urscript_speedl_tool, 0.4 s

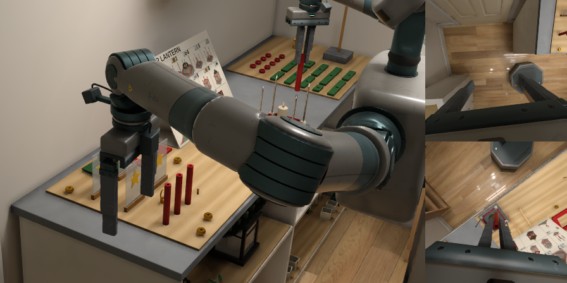R 343 752 2037, 0 100 0, -95 0 -31, 17. L -95 676 1012, 0 100 0, 38 0 93, 128. Base. Camera 1068, 4 47 88, 100 -8 0

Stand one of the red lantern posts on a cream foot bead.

speedl(in_tool([-0.001, 0.000, 0.021, 0.00, 0.00, 0.00]), a=5) # right
rq_move(231) # right
speedl(in_tool([0.001, 0.000, 0.000, 0.00, 0.00, 0.00]), a=5) # left
rq_move(0) # left
set_base([0.000, 0.000, 0.000])
